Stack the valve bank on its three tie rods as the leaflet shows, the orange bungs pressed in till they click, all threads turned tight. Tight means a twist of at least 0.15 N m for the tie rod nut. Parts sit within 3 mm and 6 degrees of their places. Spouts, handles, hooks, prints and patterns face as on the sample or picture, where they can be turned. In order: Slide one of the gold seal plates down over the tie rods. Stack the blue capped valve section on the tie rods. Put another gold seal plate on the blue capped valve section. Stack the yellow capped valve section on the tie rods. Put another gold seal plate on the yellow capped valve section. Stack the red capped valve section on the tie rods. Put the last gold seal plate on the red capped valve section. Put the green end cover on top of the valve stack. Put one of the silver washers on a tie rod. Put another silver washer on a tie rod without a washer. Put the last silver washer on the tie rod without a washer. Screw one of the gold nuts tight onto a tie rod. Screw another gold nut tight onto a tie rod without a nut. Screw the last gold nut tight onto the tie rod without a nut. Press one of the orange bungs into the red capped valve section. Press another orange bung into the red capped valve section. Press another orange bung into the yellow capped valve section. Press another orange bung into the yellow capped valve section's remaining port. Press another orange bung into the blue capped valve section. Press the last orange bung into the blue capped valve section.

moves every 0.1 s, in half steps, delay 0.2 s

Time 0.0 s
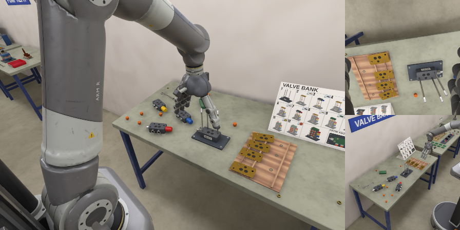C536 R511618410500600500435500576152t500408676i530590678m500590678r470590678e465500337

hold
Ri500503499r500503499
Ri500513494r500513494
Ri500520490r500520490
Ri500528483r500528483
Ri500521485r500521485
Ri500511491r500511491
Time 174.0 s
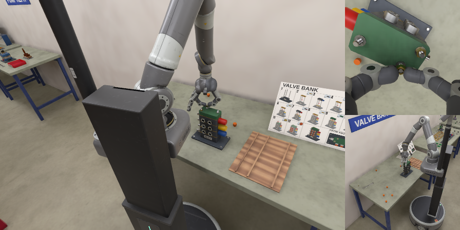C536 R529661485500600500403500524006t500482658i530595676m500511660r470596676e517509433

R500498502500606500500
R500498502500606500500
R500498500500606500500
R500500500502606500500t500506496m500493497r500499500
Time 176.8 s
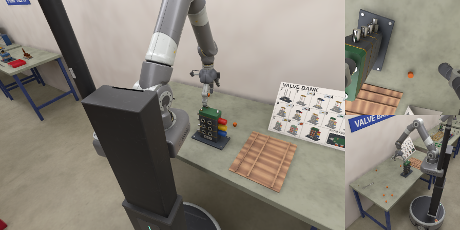C536 R535658507500600499539501592127t500417674i530624657m500567678r470625657e507513451

R519508450t500510502
R509510458t500506501
R500514474t500504501
R478508508
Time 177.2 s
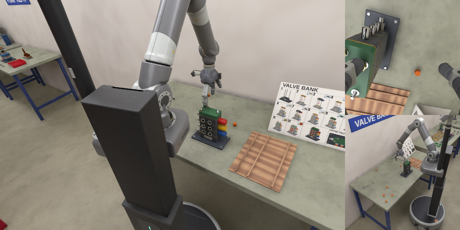C536 R535658500499600498542503591117t500427675i530624657m500568678r470625657e507511449

R468502529
R481500540t500507501
R505500540
R526500526
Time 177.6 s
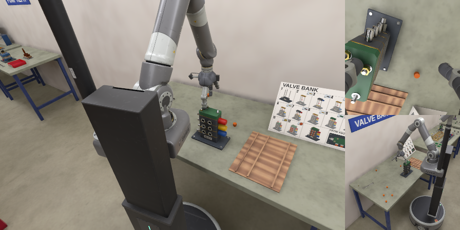C536 R532659501500600500538500593117t500428675i530624657m500568678r470625657e506511448

R536500507t500500501
R536498487t500498500
R530500471
R507500464t500498499
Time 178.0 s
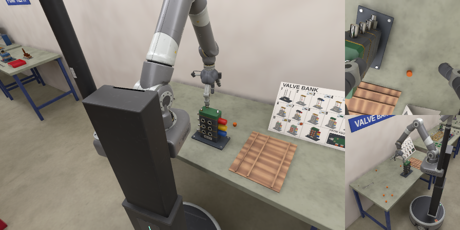C536 R537659506500600500537500593112t500432677i530625657m500568678r470625657e508513451

R485500462t500496499
R470500477
R462502495t500494499
R462502515
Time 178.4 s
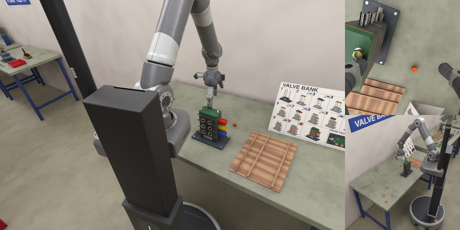C536 R539659499501600500536499593111t500433676i530625657m500568678r470625657e509511447

R472500526
R489500536
R505500540t500504501
R525500530t500506501
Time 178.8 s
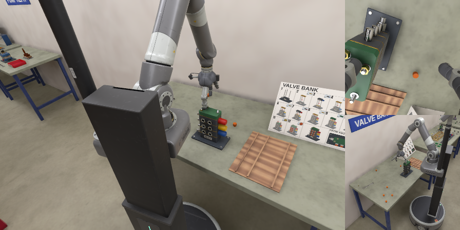C536 R532659501500600500536500593119t500425675i530625657m500568678r470625657e506511448

R538500511t500506501
R542500487t500505501
R541500469t500505501
R513502460
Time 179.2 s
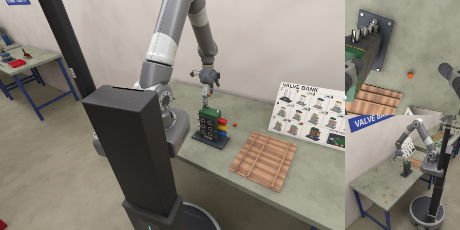C536 R536659507500600500538500592115t500430676i530625657m500568678r470625657e507513451

R483500462t500498500
R470500481t500497500
R464502497t500495500
R464502515t500497500
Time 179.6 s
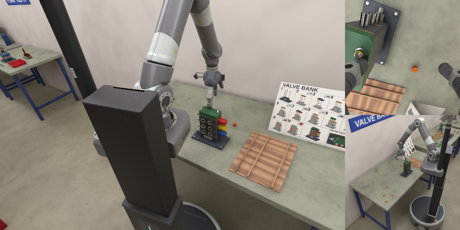C536 R539659499501600500536500593110t500434676i530625657m500568678r470625657e509511447

R470500529
R487500538
R505500540t500504500
R524500528t500505500
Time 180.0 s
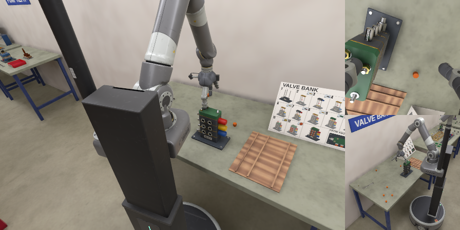C536 R532659501500600500536500593118t500426676i530625657m500568678r470625657e506511448

R536502511t500504500
R540500487t500502500
R533500469
R507500464t500499500
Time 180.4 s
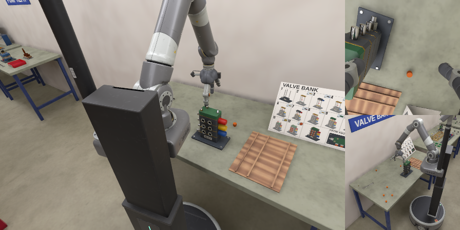C536 R537659506500600500537500593114t500431676i530625657m500568678r470625657e507513451

R483500466
R470500481t500497500
R466502495
R466502513t500498500
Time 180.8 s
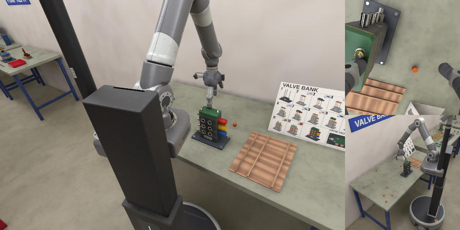C536 R538659499501600500536500593112t500432676i530625657m500568678r470625657e508511448

R472500526
R487500538t500502501
R505502540t500504501
R525502530t500504501
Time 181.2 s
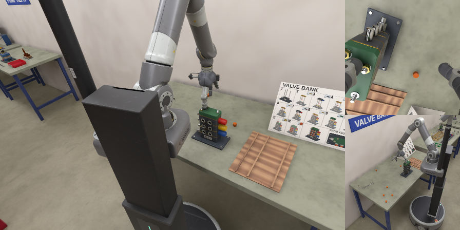C536 R532659501500600500536500593118t500426675i530625657m500568678r470625657e506511448

R538500511t500505501
R542498487
R539500469
R509500462
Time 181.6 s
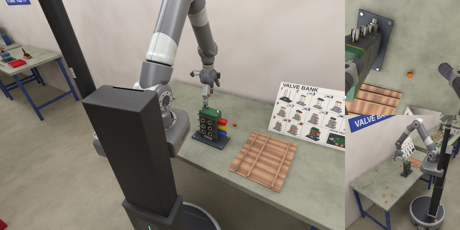C536 R536659506500600500538500592114t500430676i530625657m500568678r470625657e507513452

R483500464t500497500
R472500480t500497499
R466502495t500495499
R464502513
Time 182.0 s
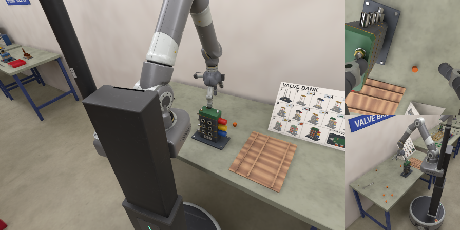C536 R539659499501600500536500593111t500433677i530625657m500568678r470625657e508511448

R470502525e494502508
R484502520
R496500508t500503500
hold
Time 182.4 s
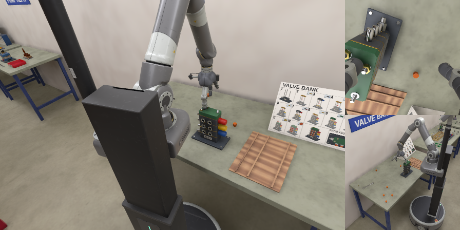C536 R532659501501600500536500593117t500427675i530625657m500568678r470625657e506511448

Rt500503501
R500500504t500503501
R504500518
R511500532
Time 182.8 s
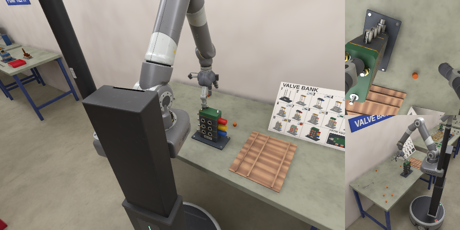C536 R532659501500600500537500593116t500428675i530625657m500568678r470625657e506511448

R524502528t500503501
R536502509t500502500
R538500485t500500499
R527500470t500499500
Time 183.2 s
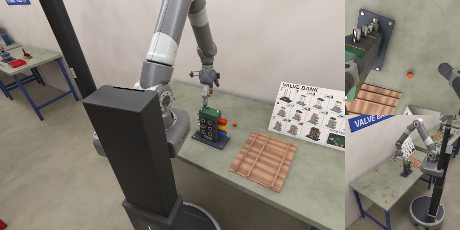C536 R535659507500600500537500593114t500431676i530625657m500568678r470625657e507513451

R505500466
R483500464t500497500
R472500476
R464502493t500496499
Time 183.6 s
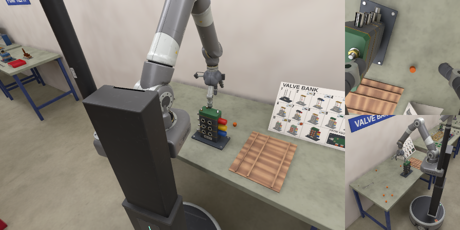C536 R540659501501600500536499593112t500433676i530625657m500568678r470625657e510512448

R466502513
R474502526
R489500536
R503500538t500503501
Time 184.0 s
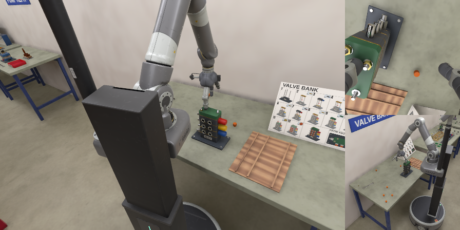C536 R533659500500600500536500593118t500427675i530625657m500568678r470625657e507510447

R522500528
R536502509t500503501
R540500487
R533500469
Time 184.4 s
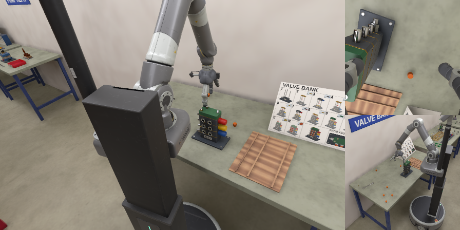C536 R534659506500600500537500593116t500429676i530625657m500568678r470625657e507513451

R507500464
R483500464t500498500
R470500479
R466500495
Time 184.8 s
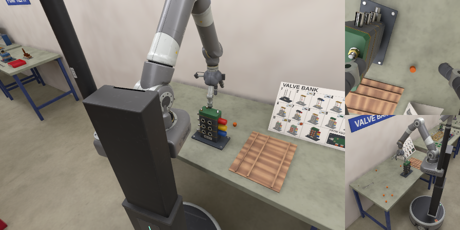C536 R540659500500600500537500593112t500432676i530625657m500568678r470625657e510512448

R466502513t500498499
R472502526
R489502536t500502500
R505500538
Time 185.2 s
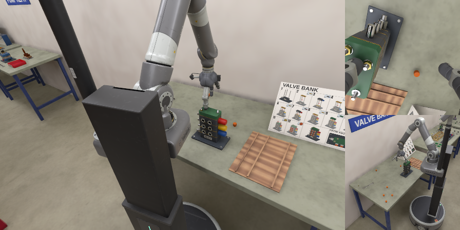C536 R533659500500600500536500593118t500427675i530625657m500568678r470625657e507510447

R524500526t500503501
R536500509t500503501
R542500487
R545498469
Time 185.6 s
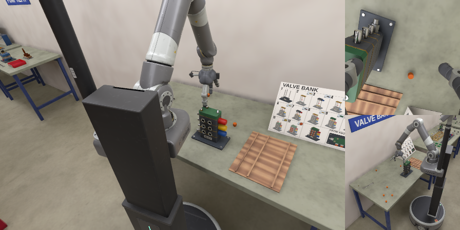C536 R534659506500600499538501593117t500427675i530625657m500568678r470625657e507513451

R533500453t500503500
R521502446
R509504454t500494499
R501506464t500486499
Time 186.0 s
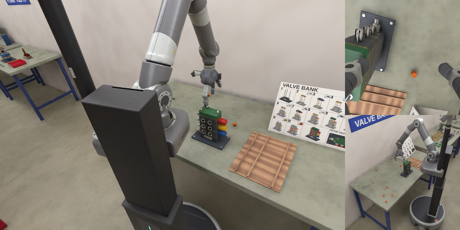C536 R535659504498600501543500590105t500440677i530625657m500568678r470625657e508512449

R497506468t500479499
R495506470t500473498
R498508472t500468498
R500508472t500463496
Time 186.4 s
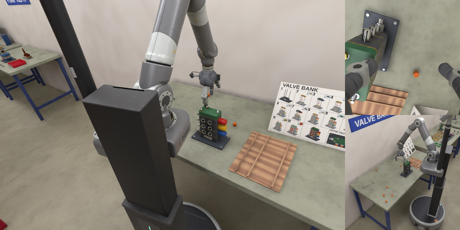C536 R533658501500600501541499591094t500450676i530625657m500568678r470625657e506510447

Rt500459495
R500508472t500456493
Rt500452492
R500500472t500451490
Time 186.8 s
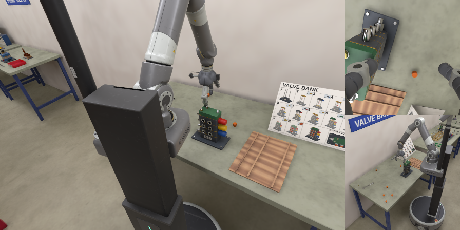C536 R533658502501600502538498592095t500449677i530625657m500568678r470625657e506510447

R500484480498498500500t500450489
R498476482498500500500t500450487
R498486482t500459487
Rt500507501
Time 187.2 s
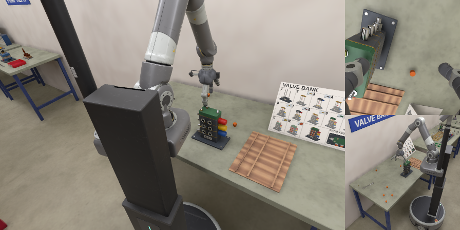C536 R533656501501600501538499592123t500421675i530625657m500568678r470625657e505509446

Rt500525508
R498500502t500527508
Rt500517504
Rt500508502
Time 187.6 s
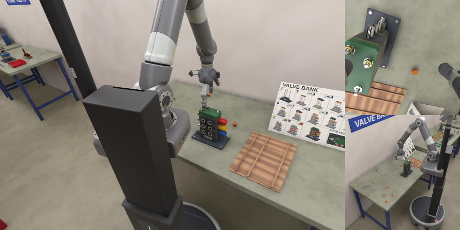C536 R533655500501600501538499593127t500418673i530625657m500568678r470625657e504508445

hold
R500498498t500500501m500494500
R500492494500494500500t500508500m500488500
R498486488500482500500t500510500m500488500
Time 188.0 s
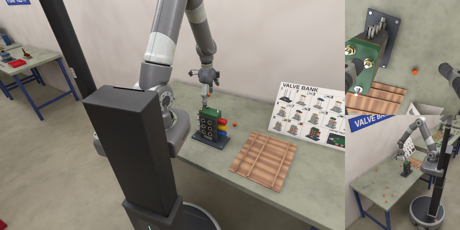C536 R533654500501600501538499593116t500429676i530625657m500568678r470625657e504508445

R494486476500458500500t500511500m500488500
R491490466498438500500t500508500m500488499
R489500458498426500500t500507500m500488495
R489508458498422500500t500507500m500488489
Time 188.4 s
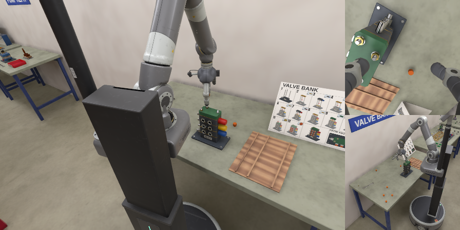C536 R532652496501600501515499599092t500438676i530625657m500553678r470625657e503506441

R491516462498424500500t500509500m500487484
R491524468498430500500t500509500m500489488
R494526480500450502500t500511494m500490493
R498522490500472502500t500512489m500490498
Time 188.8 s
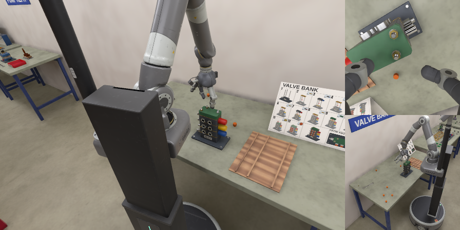C536 R530654488501600500458500591067t500446676i530625657m500535664r470625657e505505435

R500512498500488500500t500512485m500494499
R500504500t500512486m500495499
Rt500509491m500497500
R500500500t500507496
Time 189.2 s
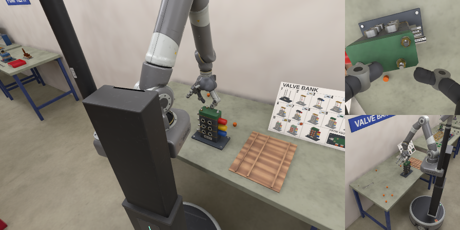C536 R529658486500600500440500580041t500461664i530625657m500526660r470625657e509506435

Rt500505499
Rt500505501
Rt500506501
Rt500504500i500499501m500497499r500499501
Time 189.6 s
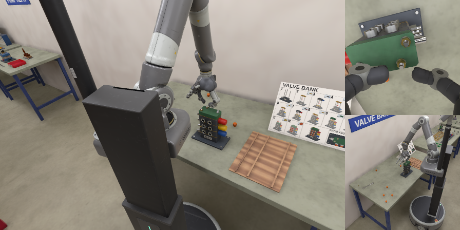C536 R529658486500600500441500581030t500470657i530625657m500523660r470625657e509506436

R500504500t500504500i500500499m500495500r500499500
R500514500500498500500t500504500i500500499m500495500r500500499
R500522500i500501499m500495500r500501499
R500520500500498500500t500504500m500495500
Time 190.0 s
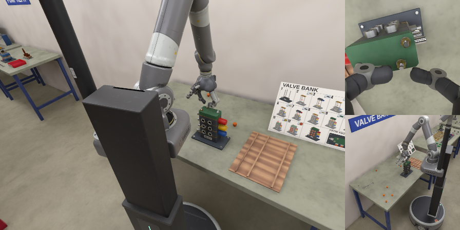C536 R529659486500600500441500581022t500475658i530624658m500520660r470623658e509506436

R500514500498498500500t500504500m500495500
Rt500504500m500495500
Rt500504500m500495500
Rt500504500m500495500
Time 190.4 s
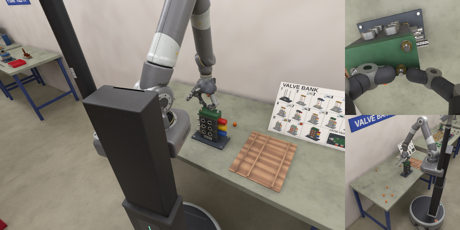C536 R529663486500600499439500579012t500479658i530625656m500514660r470625656e511509439

Rt500505500m500495500
Rt500505500m500500499
Rt500504497i500498502m500492495r500498502
Rt500510493i500494506m500482488r500493506
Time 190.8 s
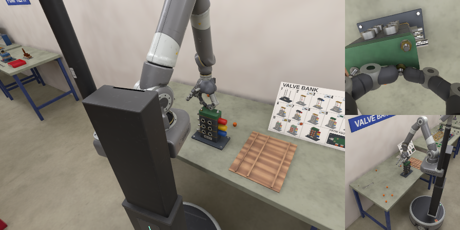C536 R529663486500600500439500579006t500482659i530625656m500511661r470625656e511509439

R500502500500512500500t500516488i500493506m500472480r500493506
R500500500500548500500t500517488i500492506m500471479r500492506
R500500500500582500500t500518488i500492506r500492506
R502500500500596498500i500492506r500492506
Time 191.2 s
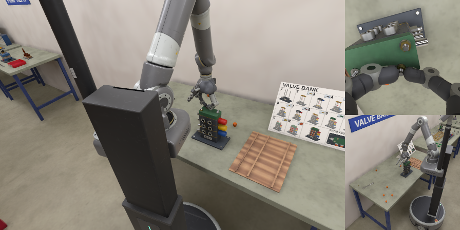C536 R529663486500600500446500584006t500483658i530619662m500512661r470619662e511509439

R502500500500598498500i500492505r500492505
R500502500500598500500i500492505m500470478r500492505
R502502500502586500500i500492505r500492505
R502502498500548500500i500492505r500492505
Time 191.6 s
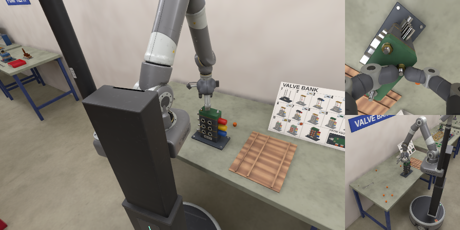C536 R529663486500600500515500599007t500482659i530609669m500513661r470609669e506508443

R500502500500514500500i500492504r500492505
hold
Ri500496502
Rt500512492m500479487r500499500
